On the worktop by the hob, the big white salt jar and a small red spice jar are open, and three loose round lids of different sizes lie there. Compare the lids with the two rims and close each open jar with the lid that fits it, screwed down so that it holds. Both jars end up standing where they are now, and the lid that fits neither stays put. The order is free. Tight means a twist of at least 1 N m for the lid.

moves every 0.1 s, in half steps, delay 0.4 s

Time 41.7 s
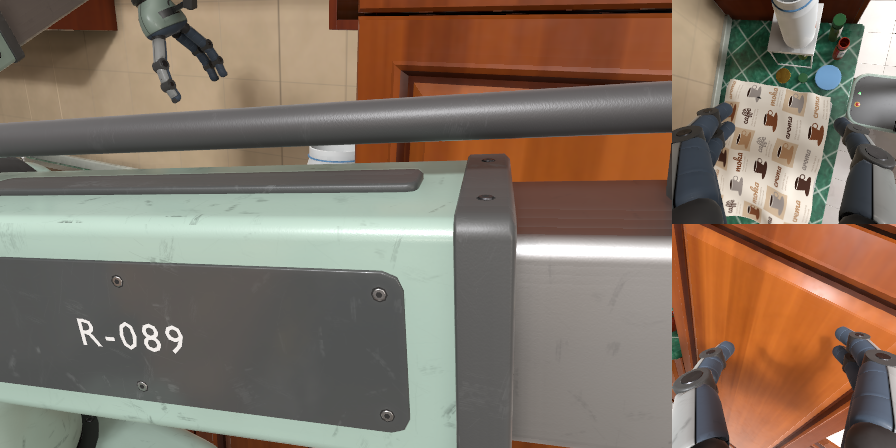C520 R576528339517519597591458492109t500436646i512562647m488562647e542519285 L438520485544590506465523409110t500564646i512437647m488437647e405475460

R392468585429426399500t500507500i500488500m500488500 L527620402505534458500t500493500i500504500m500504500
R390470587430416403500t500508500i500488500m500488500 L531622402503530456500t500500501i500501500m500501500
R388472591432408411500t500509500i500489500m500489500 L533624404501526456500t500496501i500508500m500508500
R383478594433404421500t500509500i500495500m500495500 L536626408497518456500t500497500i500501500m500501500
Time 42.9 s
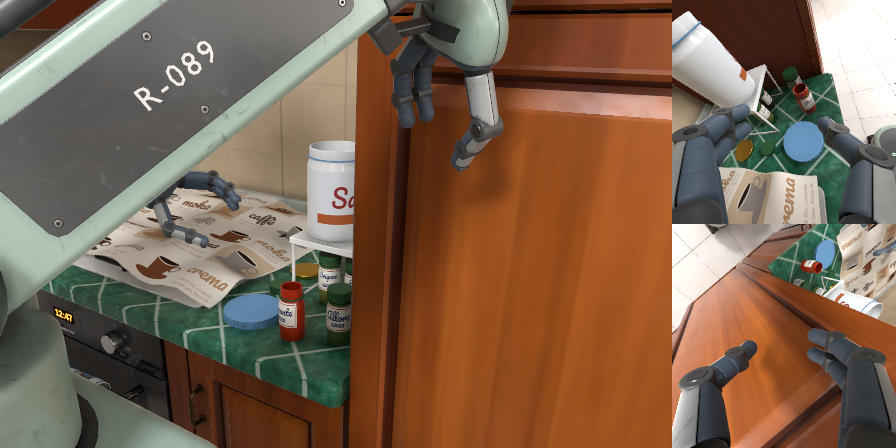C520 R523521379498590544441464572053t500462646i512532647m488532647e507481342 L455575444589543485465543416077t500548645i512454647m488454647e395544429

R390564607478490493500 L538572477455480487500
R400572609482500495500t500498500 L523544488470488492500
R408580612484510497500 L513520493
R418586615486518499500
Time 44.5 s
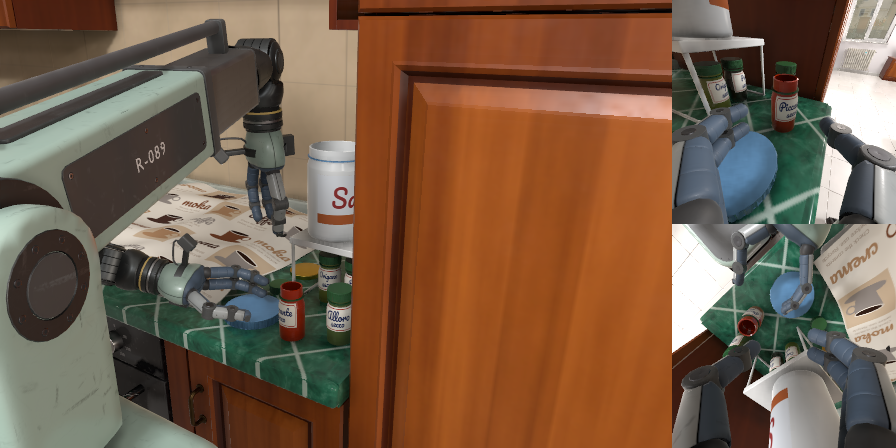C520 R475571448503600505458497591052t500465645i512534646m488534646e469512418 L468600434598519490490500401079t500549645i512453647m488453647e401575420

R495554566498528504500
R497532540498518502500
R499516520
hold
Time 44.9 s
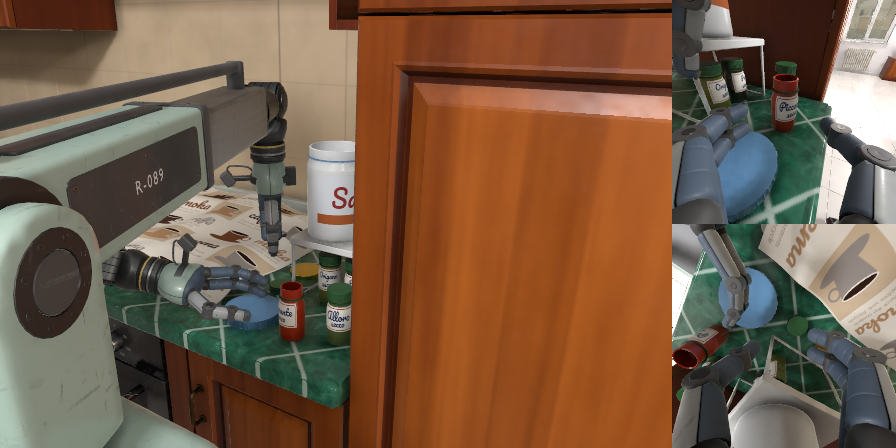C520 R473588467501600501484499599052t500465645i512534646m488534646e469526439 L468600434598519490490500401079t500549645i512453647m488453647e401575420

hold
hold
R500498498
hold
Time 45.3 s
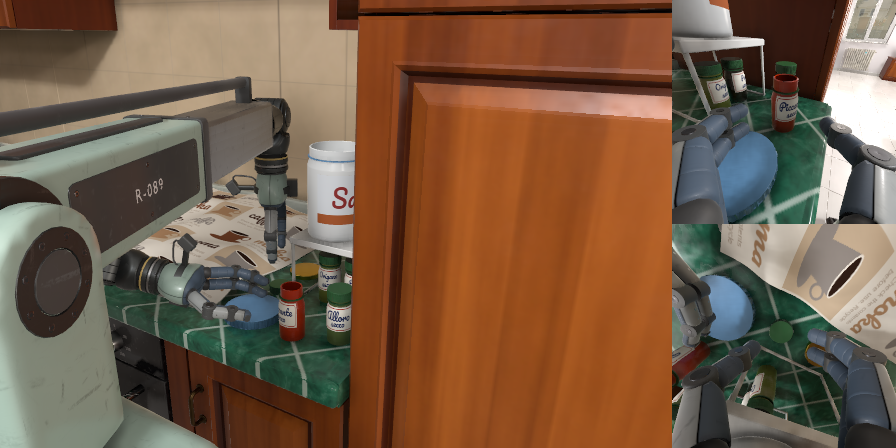C520 R472593474500600499495501600052t500465645i512534646m488534646e469532449 L468600434598519490490500401079t500549645i512453647m488453647e401575420

R500496498
R500496498
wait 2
L502498498t500499500i500501500m500501500
R504506498 L508500499t500495500i500505500m500505500
R508516497 L514504497
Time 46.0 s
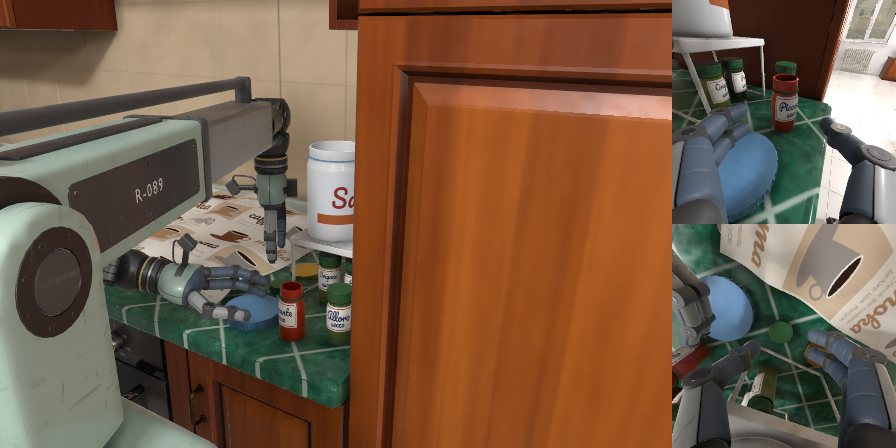C520 R472593474500600500495500600052t500465645i512534646m488534646e469532449 L468600434598519490490500401079t500549645i512453647m488453647e401575420

R513536493 L528510496i500505500m500505500
R517552491 L542514495t500496500i500505500m500505500
R517566491 L555516494t500495500i500505500m500505500
R515570493 L561516492t500495500i500505500m500505500
R510564497 L557514492t500495500i500505500m500505500
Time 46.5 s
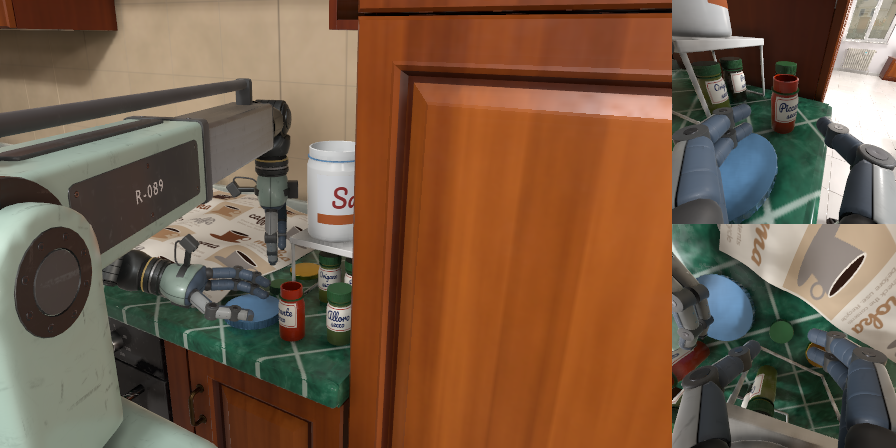C520 R473595474500600499495501600052t500465645i512534646m488534646e469532449 L470601434598519490490500401071t500545645i512457647m488457647e402575420

R504550498t500505500i500495500m500495500 L549510493t500495500i500505500m500505500
R502534498 L532506496t500495500i500505500m500505500
R500520498t500505500 L520502497t500495500i500505500m500505500
Rt500505500i500496500m500496500 L510500499t500495500i500505500m500505500
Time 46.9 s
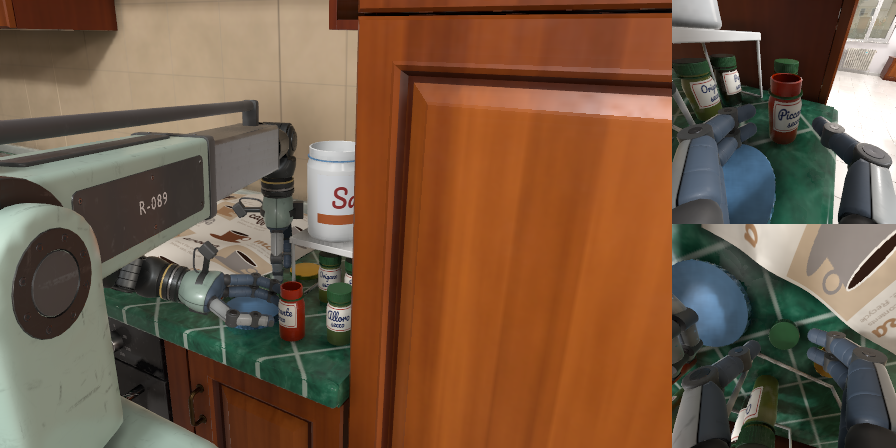C520 R475605472500600499495501600052t500465645i512534646m488534646e471540448 L478603433598519490490500401061t500540645i512462647m488462647e408578420

Rt500505500i500496500m500496500 Lt500495500i500505500m500505500
Rt500505500i500496500m500496500 Lt500496500i500505500m500505500
Rt500505500i500496500m500496500 Lt500496500i500505500m500505500
Rt500499500i500501500m500496500 Lt500496500i500505500m500505500
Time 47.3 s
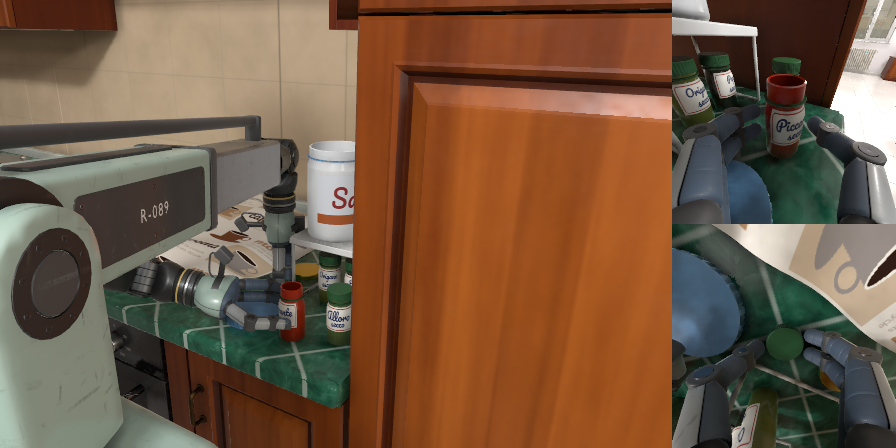C520 R476611472500600499495501600043t500470646i512530646m488530646e472546448 L483604433598519490490500401050t500534645i512467647m488467647e413579420

Rt500499500m500496500 Lt500496500i500505500m500505500
Rt500505499i500497500m500498500 Lt500500501i500501500m500501500
Rt500516495i500490498m500493498 Lt500491498i500507498m500507498
R500500502t500517495i500489498m500492498 Lt500482494i500513496m500513496
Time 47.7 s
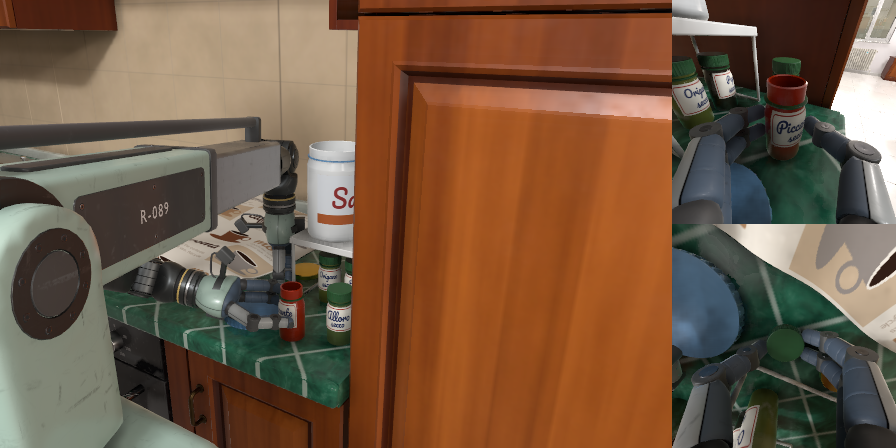C520 R476611472500600500495500600035t500474646i512527647m488525646e472547448 L484604433598519490490500401039t500529645i512473647m488473647e414579420

Rt500512496 Lt500475490i500518494m500518494
Rt500513496i500488497m500490497
Rt500516494i500486496m500488496 Li500519494m500519494
Lt500477492
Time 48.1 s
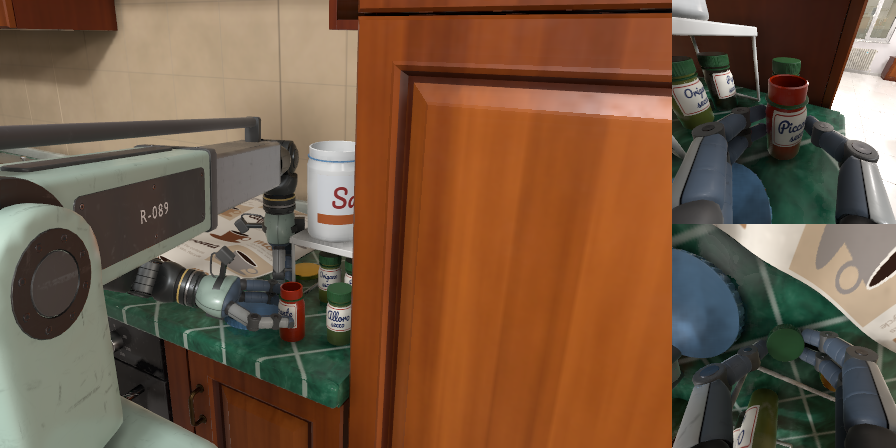C520 R476611472500600500495500600032t500476645i512527647m488524646e472547448 L484604433598519490490500401036t500528646i512475647m488475647e414579420

hold
Rm500489497
R500494498
R498488498 L502500500
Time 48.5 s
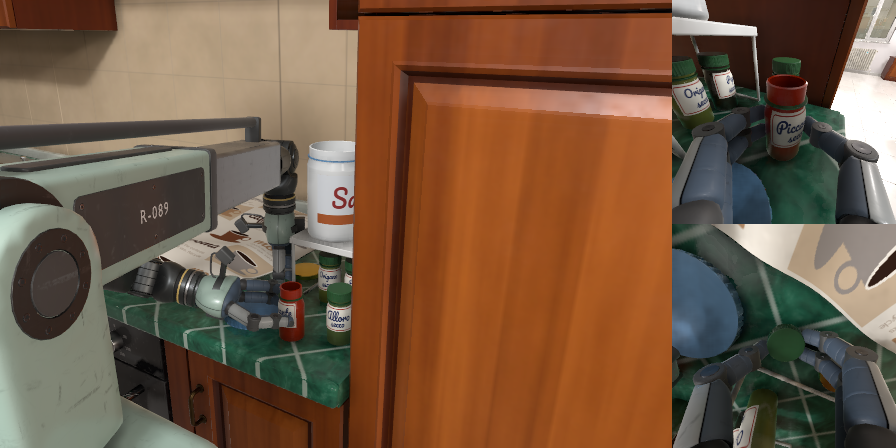C520 R476611472500600500495500600031t500476645i512527646m488523646e472547448 L484604433598519490490500401034t500526645i512475646m488475647e414579420

R494472494500492500500 L502502500
R487452485500480498500 L500504498
R482432471500458498500 L500506498
R477420452498432496500
R482416439498406498500 L500506500
R493420429498388500500
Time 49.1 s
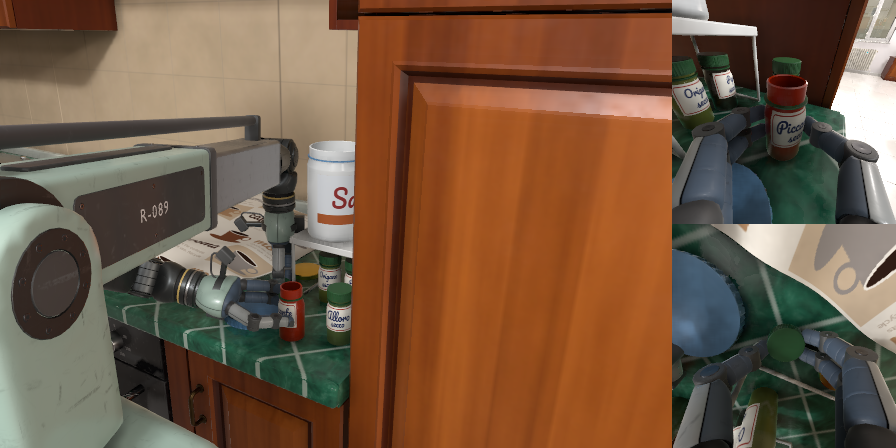C520 R475610472500600500494500600031t500477645i512527646m488523646e471546448 L484605433598519490490500401034t500527645i512475646m488475646e414579420

R509428426498378502500t500518494i500484496m500487496
R523438427498374502500t500520493i500482495m500486496
R533448430498372502500t500522491i500481494m500484495
R537458434498372504500
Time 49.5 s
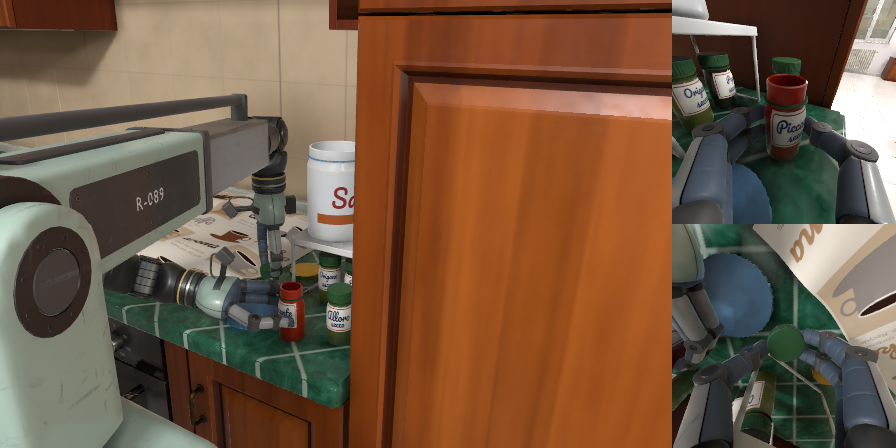C520 R472598466502600500464501593031t500477645i512527646m488523646e468536441 L484605433598519490490500401034t500526645i512475646m488475647e414580420

R534466436498372504500
R532474440498372502500
R528484442500370502500
R524490445500368500500
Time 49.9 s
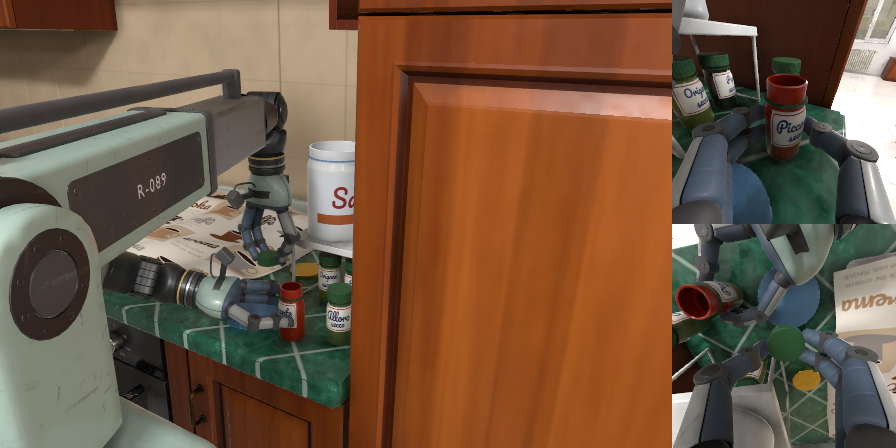C520 R474588454501600500413501550031t500477645i512527646m488523646e470527430 L484605433598518490490500401034t500526645i512475646m488475646e414580420

R518498449500374500500
R513502455500382500500
R511506463500404500500
R508506474500428500500
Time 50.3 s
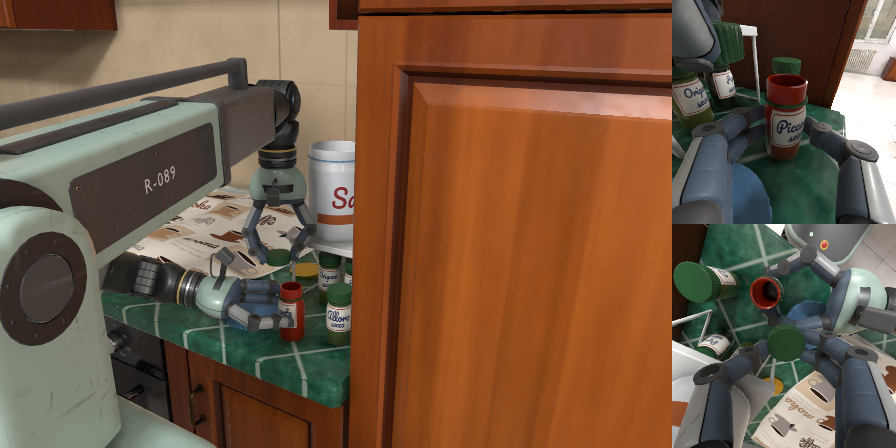C520 R480583444500600500402500482031t500477645i512527646m488523646e474524420 L484605433598518490490500401034t500526645i512475646m488475647e414580420

R503504484500454498500
Rt500519493i500482494m500486495
Rt500514495i500486496m500489497
R500500500500496500500
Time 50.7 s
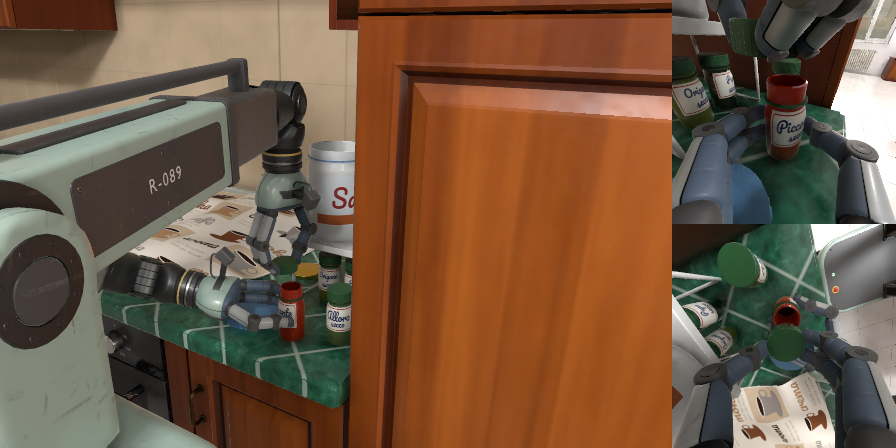C520 R482583437500600500433500426031t500477645i512527646m488523646e476524413 L484605433598518490490500401034t500526645i512475646m488475647e414580420

hold
Rt500515495
hold
hold
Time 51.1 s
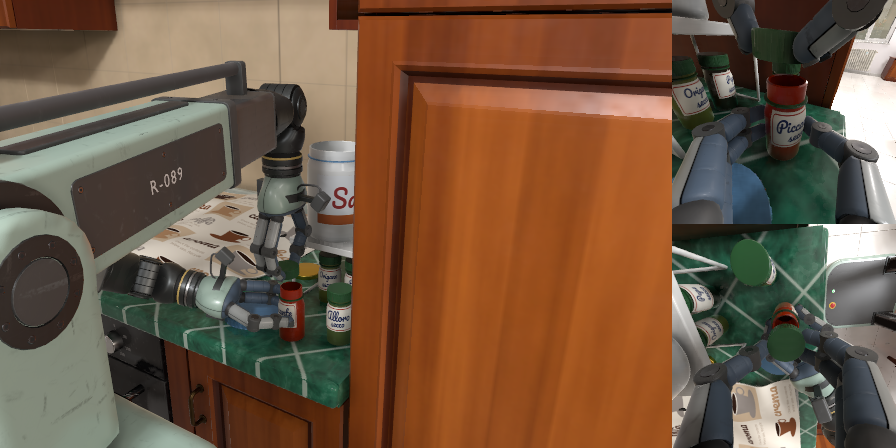C520 R483584435500600500449500414031t500477645i512527646m488523646e476524410 L484605433598518490490500401034t500526645i512475646m488475647e414580420

R504502498
R508506497
R513512493
R513518493
R510522495
R506526496
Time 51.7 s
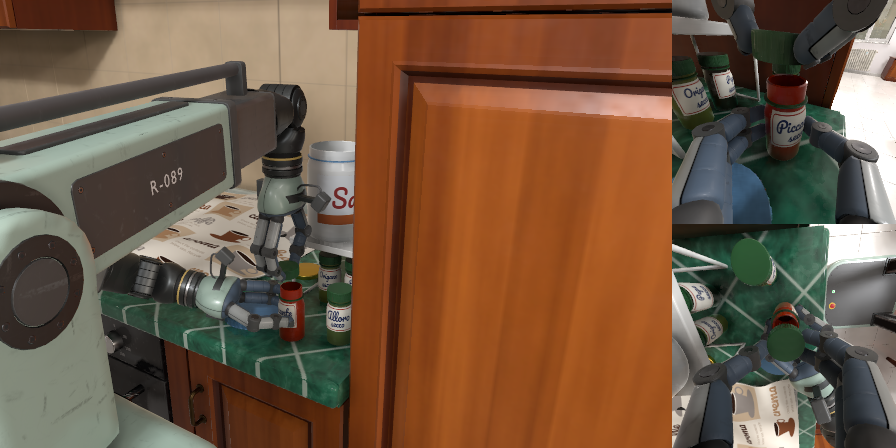C520 R483584435500600500450500413031t500476645i512527646m488523646e476524410 L484605433598518490490500401034t500526645i512475646m488475647e414580420

R502526498
R502524500
R500518500
R500514500
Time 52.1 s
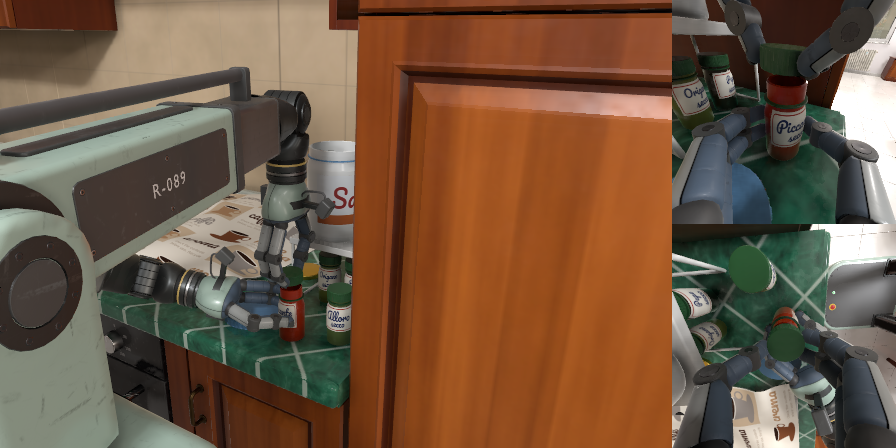C520 R484587434500600500450500413031t500476645i512527646m488523646e478526409 L484605433598518490490500401034t500526645i512475646m488475647e414580420

hold
Rt500516495i500485496
Rt500519493i500484495m500487496
Rt500521492i500482495m500485495 L500506500
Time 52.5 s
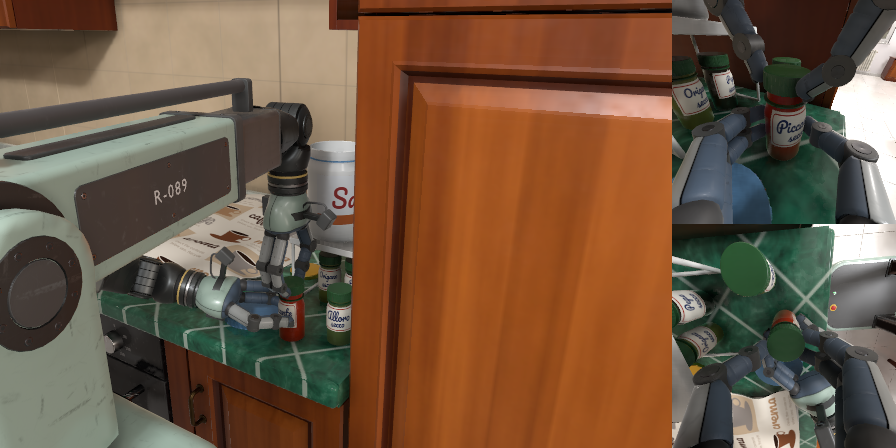C520 R485591433500600500450500413031t500476645i512527646m488523646e478530409 L484605433598518490490500401034t500526645i512475646m488475646e414580420

Rt500522491i500481494
hold
R502504502500514500500
R502504502500538500500
R504504502500570500500
R504504500500602500500
R506504500500624500500
R506504500500636500500
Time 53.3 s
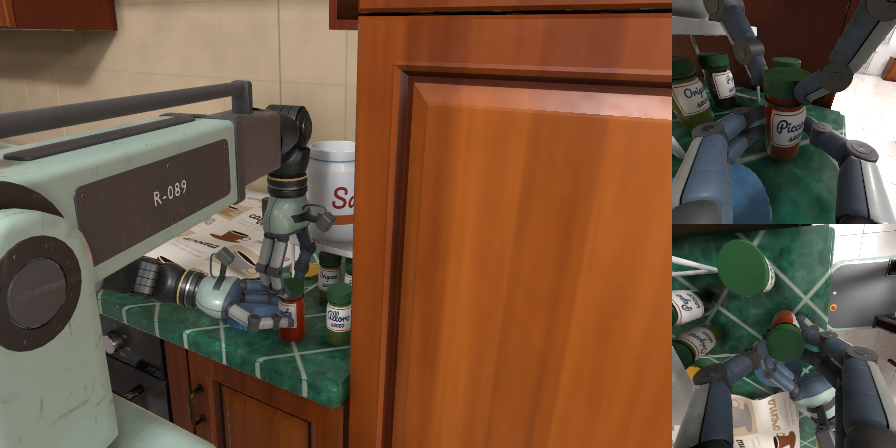C520 R484591433500600500447500415031t500476645i512526646m488522645e478530409 L484605433598518490490500401034t500526645i512475646m488475647e414580420

R506504500500640500500
R504504498500642500500
R504504498500642500500
R502504496500642498500
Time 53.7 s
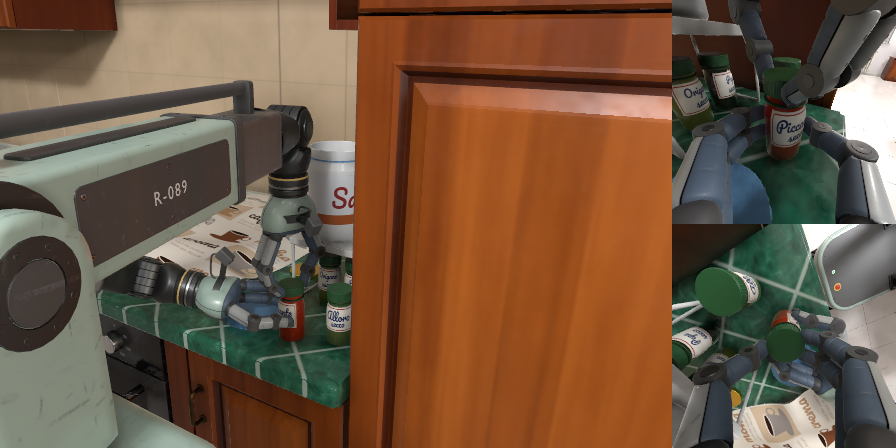C520 R485591433500600500416500445031t500476645i512526646m488522645e478530410 L484605433598518490490500401034t500526645i512475646m488475647e414580420

R502504496500642498500
R502504496500642500500
R500504496500642500500
R500504496500642500500
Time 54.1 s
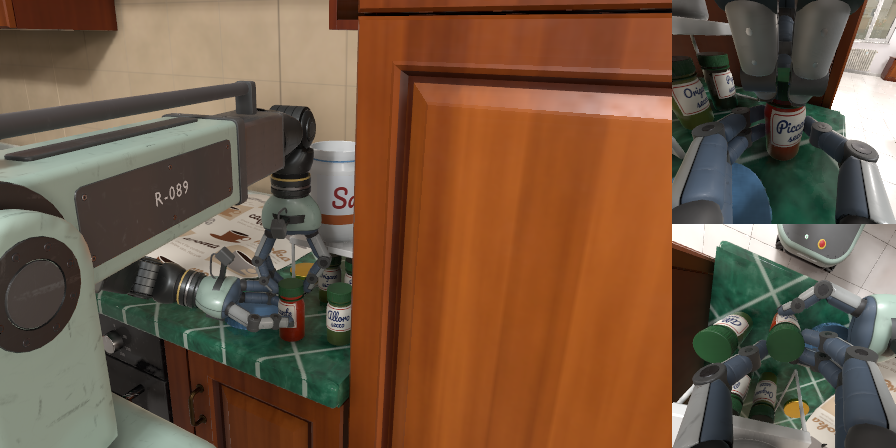C520 R486591433500600500402500519031t500476645i512526646m488522645e479530409 L484605433598518490490500401034t500526645i512475646m488475647e414580420

R498504498500642500500
R498504498500642500500
R498504498500642500500
R496504498500642500500
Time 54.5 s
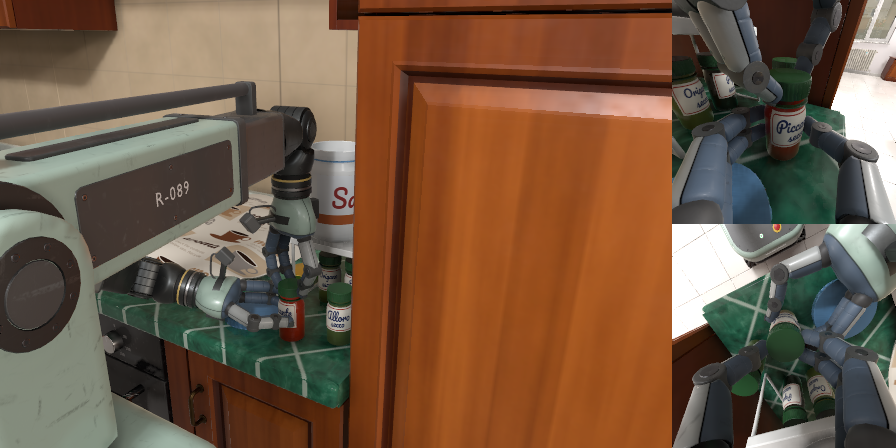C520 R486592433500600500442500582031t500476645i512526646m488522645e479530409 L484605433598518490490500401034t500526645i512475646m488475647e414580420

R496504500500642500500
R496504500500642500500
R496504502500642500500
R496504502500642500500
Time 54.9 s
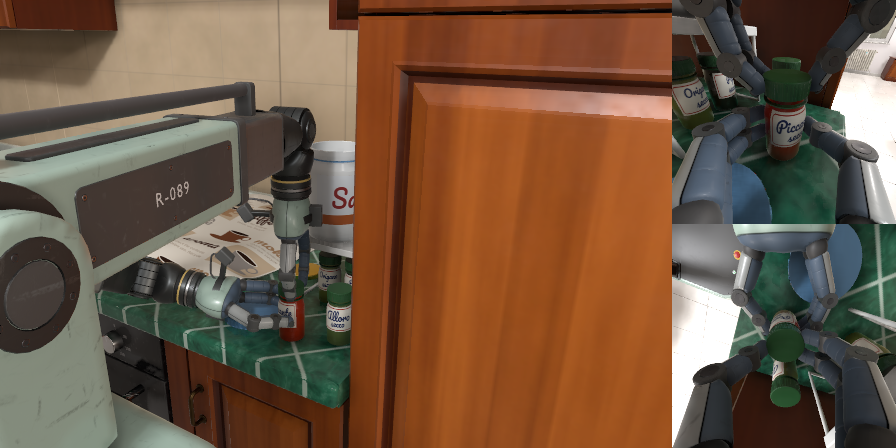C520 R486592432500600500516500599031t500476645i512526646m488522645e479530408 L484605433598518490490500401034t500526645i512475647m488475647e414580420

R496504504500642500500
R498504504500642502500
R498504504500634502500
R498504504500622502500
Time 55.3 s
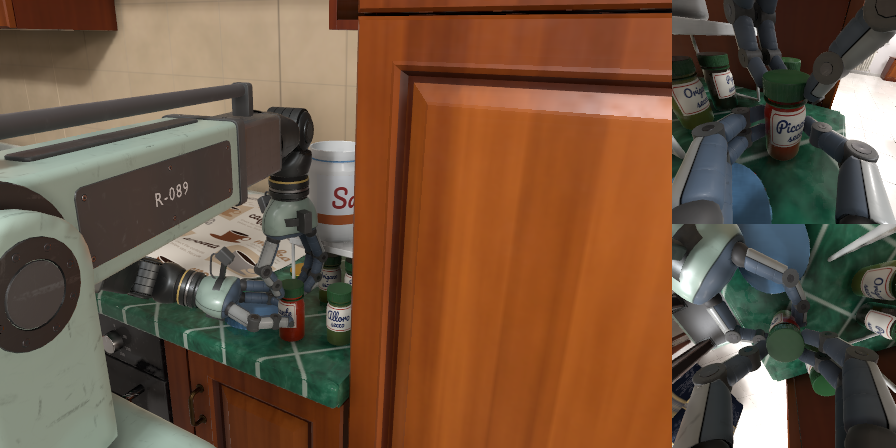C520 R485592432500600500580499560031t500476645i512526646m488522645e478531407 L484605433598518490490500401034t500526645i512475647m488475647e414580420

R500504504500606500500
R500502504500592500500
R500502504500580500500
R502502504500570500500 Lt500479493i500521493m500522493
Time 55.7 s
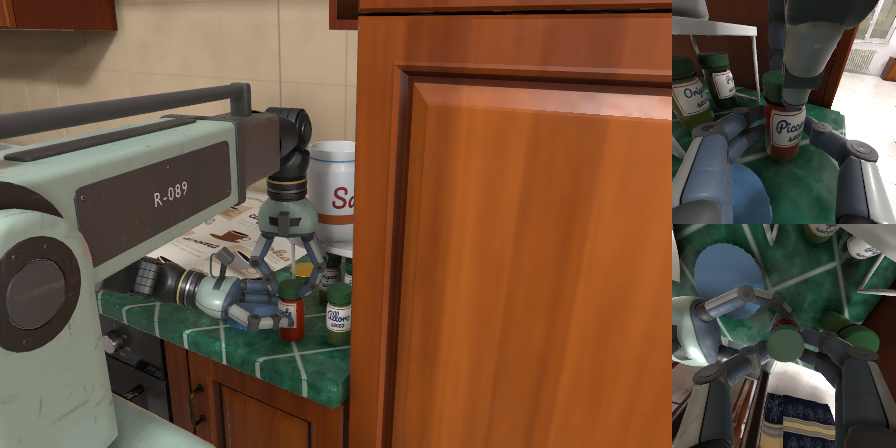C520 R484592432500600500598500479030t500476645i512526646m488522645e478531408 L484605433598518490490500401034t500526645i512475647m488475647e414580420

R502502502500554500500
hold
hold
hold
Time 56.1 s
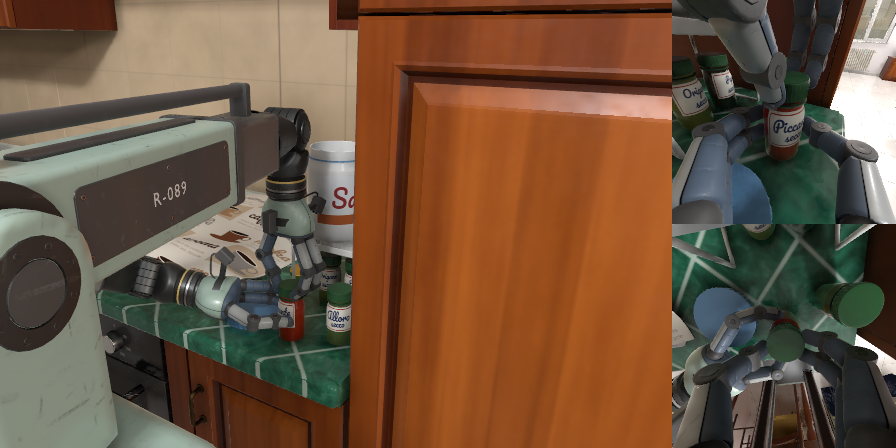C520 R484592432500600500580500440030t500477645i512526646m488522645e477531408 L484605433598518489489500401034t500525644i512474647m488473647e414580421

hold
hold
R504502500500496500500t500511497i500490498m500493498 L500502500
R504500500500488500500t500501500i500499500m500500501 L502500500t500485496i500517494m500518494
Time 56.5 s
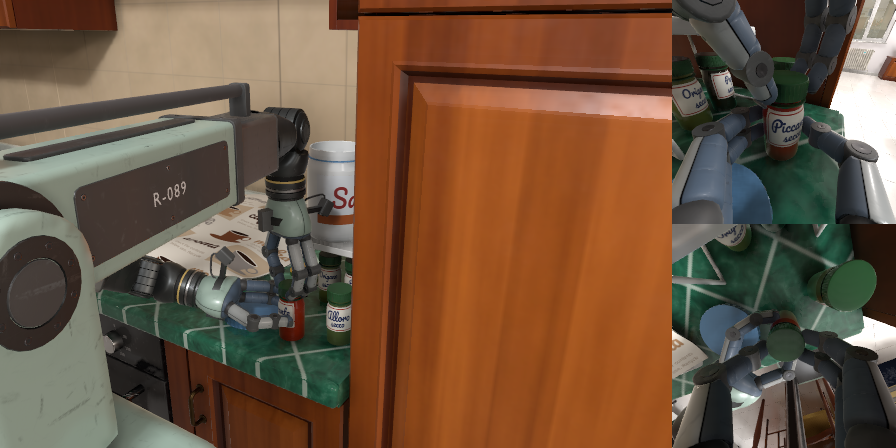C520 R484592432500600500565500424030t500477645i512526646m488522645e477531408 L484605433598518489488500401034t500525644i512473647m488473648e414580421

R504500500500488500500t500498500i500502500m500502500 Lt500495499i500506499m500506499
R502498502t500496500i500504500m500504500 L500500500t500501500i500499500m500499500
Rt500492500i500507500m500508500 Lt500503500i500497500m500496500
Rt500491500i500508500m500510500 Lt500504500i500495500m500494500
R500498500t500494500i500503500m500507500 Lt500511500i500489499m500489499
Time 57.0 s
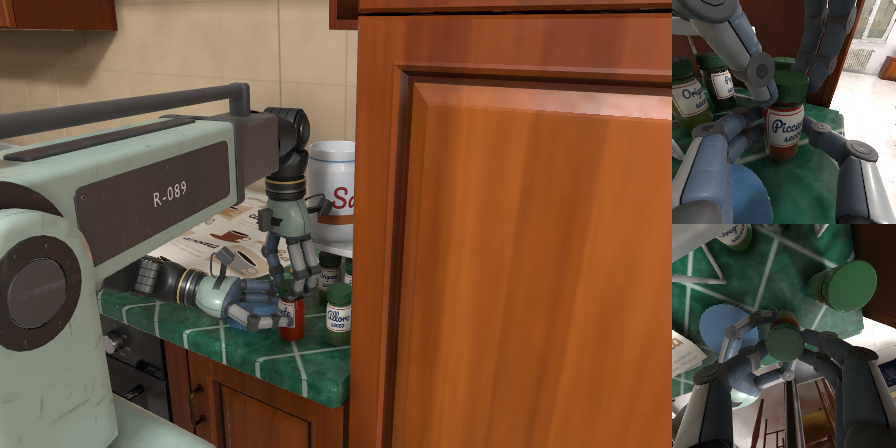C520 R484592432500600500567500426031t500476645i512526646m488522646e477531408 L484605433598519489488500401034t500525644i512473647m488473648e414580421

Rt500498500 Lt500510501i500492499m500493499
Rm500501501 Lt500506501i500495499
Rm500500501
hold
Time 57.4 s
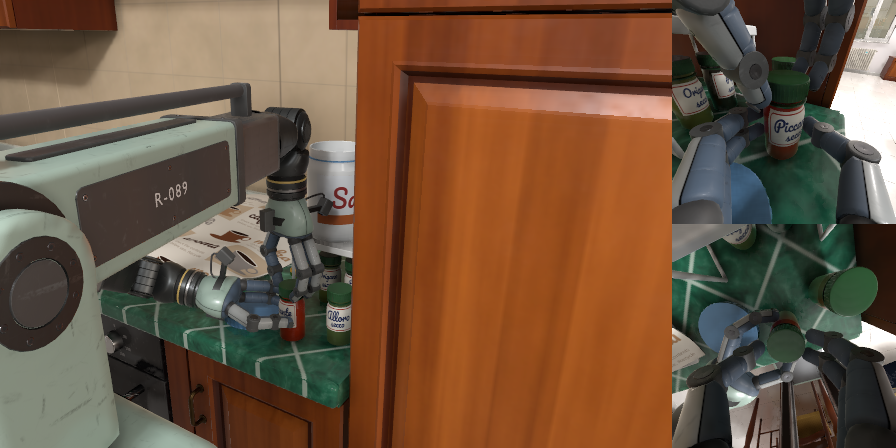C520 R484592433500600500570500428048t500467645i512534646m488531646e477531408 L484605433598519490490500401043t500529644i512470648m488469648e414580420

Lm500501500
R500498500
R500494500i500499501 L500498500t500501500
R500488500 L494496500
R500480500500498500500 L484492501
R496468500500490500500 L468486504
R492458499500478500500t500494501i500506500m500506500 L449480507498500500500t500506500i500494500m500494500
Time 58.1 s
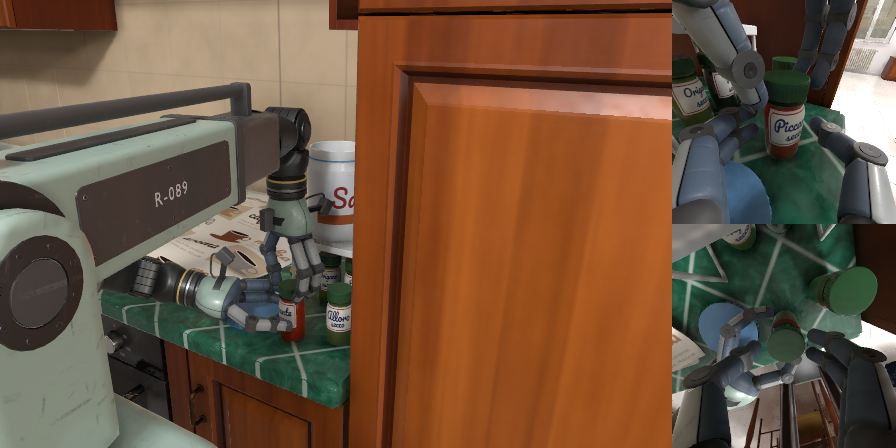C520 R484592433500600500569500428049t500466645i512533646m488533647e477530408 L484605433598519490490500401057t500537645i512463647m488463647e414580420

R482456501500452498500t500482501i500518500m500518500 L427472509492500501500t500518500i500483500m500482500
R472462502500426496500t500470500i500529500m500528500 L409464516484500501500t500528500i500473500m500472500
R462478505500396494500t500473500i500525500m500529500 L394458527474500502500t500531500i500470500m500469500
R455490511500376494500t500482499i500519499m500519499 L387452540466500504500t500519500
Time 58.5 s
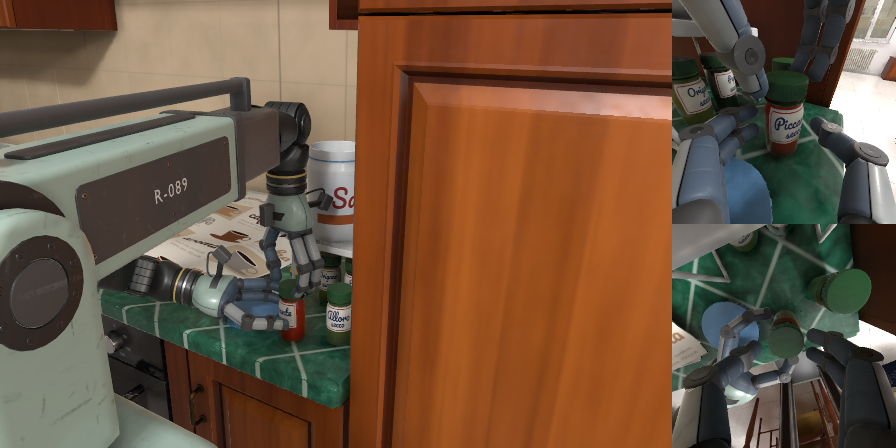C520 R484589433500600500570500429049t500466645i512533647m488533647e477528408 L482604433598519490490500401057t500538645i512463647m488464647e412579420

R453502515498362494500 L389446563464506504500t500508500i500488499m500489499
R453510519496356496500t500496499 L402442581466512502500t500505499
R452518521494354496500 L429442605478520498500
R454524525494352498500t500499500 L457442623490526495500t500502499
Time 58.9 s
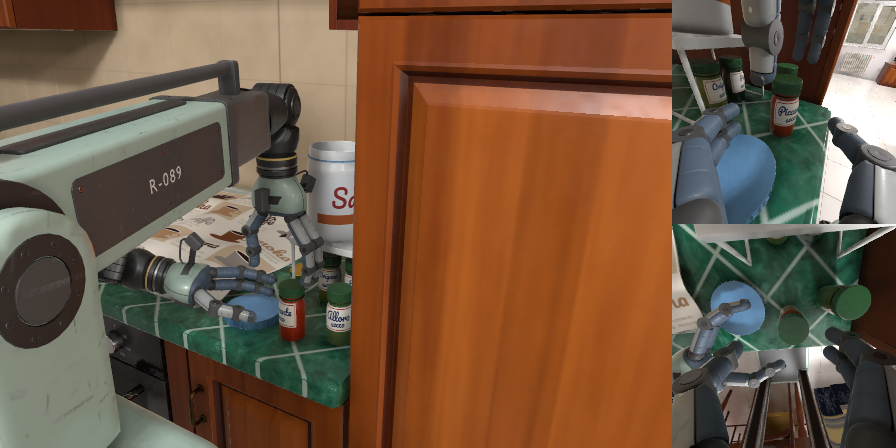C520 R480583433502600501593498464106t500437646i512560648m488562648e472523408 L466598436598519489490491401119t500569646i512433647m488432648e398573423

R460532533494354500500 L491442634503530490500
R467536542494356502500 L521442638511534487500
R478536553494368504500 L549442630515534483500
R486530555496384506500 L574442617517532479500
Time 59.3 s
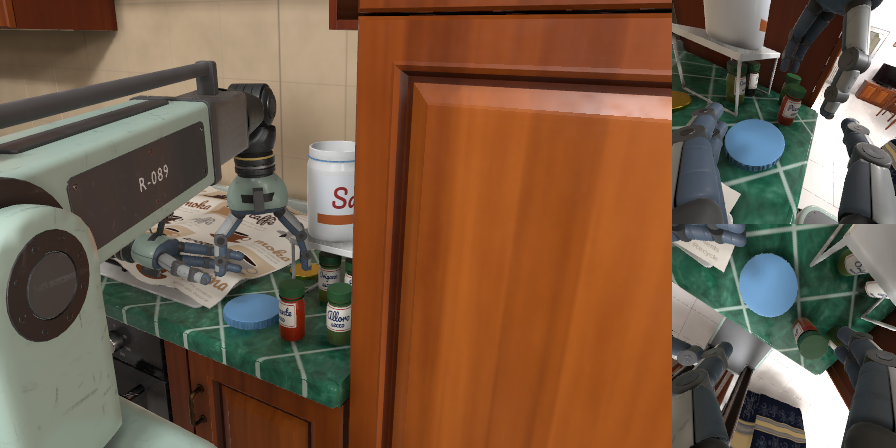C520 R472585436504600502591496541117t500432645i512566647m488566647e465525411 L451589448596517479484474405126t500576645i512426646m488427647e389568442

R495524550496412506500 L598440591518526477500
R499516538498438504500 L612440566516522477500
R502508522500464502500 L616444534515516479500
R503502510 L610452510513510481500
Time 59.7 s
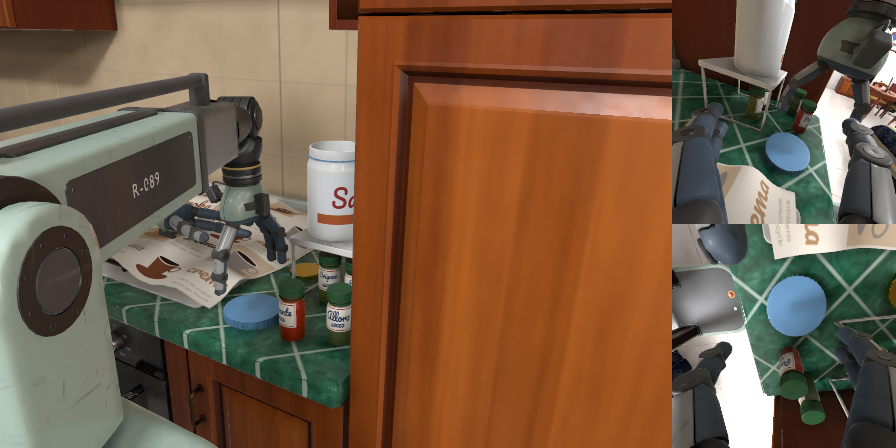C520 R467590442503600501544498590118t500432646i512566647m488567647e462529416 L453581467593513464467479408126t500575645i512426646m488427647e393566465

L587464494509506485500
L561474488507502488500
L533486490
hold
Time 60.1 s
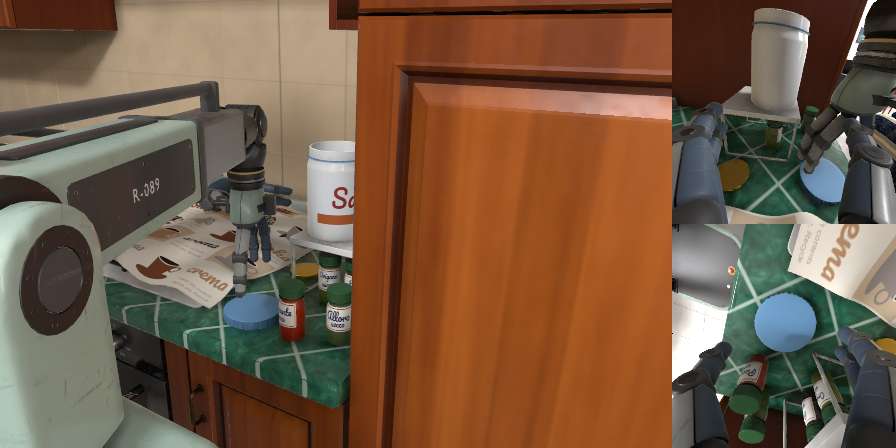C520 R466593449500600500503500600117t500432646i512566647m488567647e463532424 L471571480587505452452494412126t500575645i512426646m488427647e413562486

hold
L502498498
hold
hold
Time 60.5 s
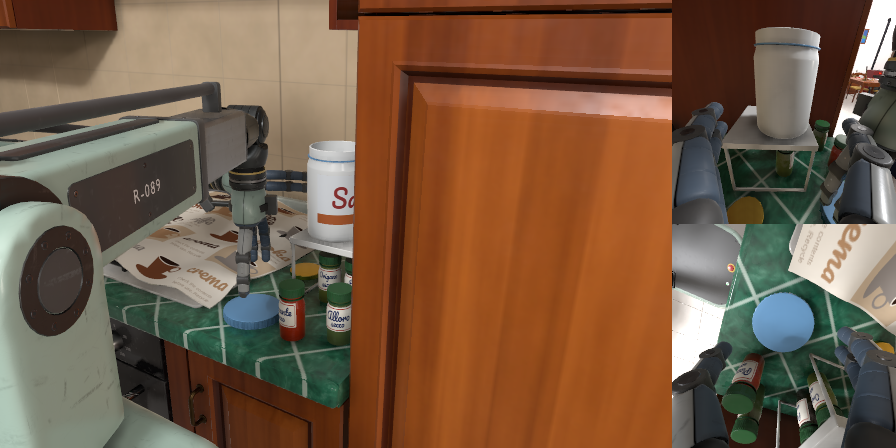C520 R467593449500600500502500600117t500432646i512566647m488567647e463532424 L480567479587502450450500413126t500575645i512426646m488427647e420560486

R500506500 L506500494
R500518500 L517502489
R498536498 L534504478
R500554498 L550508469
R500566498 L567508458
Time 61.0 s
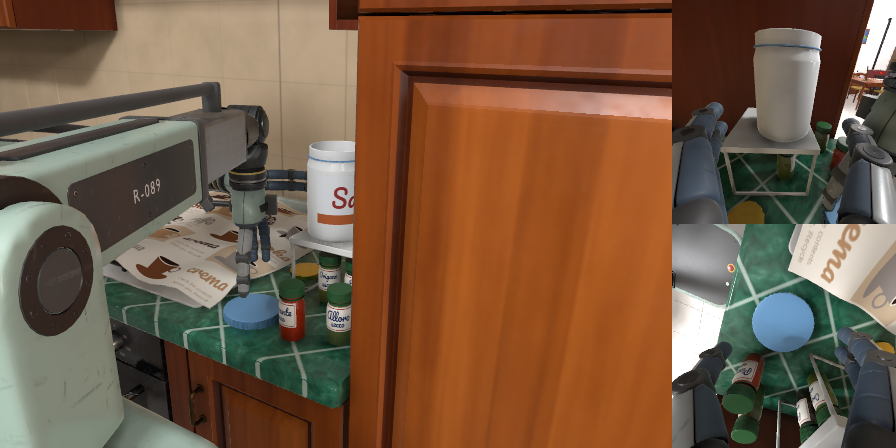C520 R467593449500600500502500600117t500432646i512566647m488567647e463532424 L481567478587502450450500413126t500575645i512426646m488427647e420560485

R500568498 L579508453
R500560498 L584504450
R500548498t500505500i500496500m500495500 L582502451t500495500i500505500m500504499
R500532498 L571500457t500494500
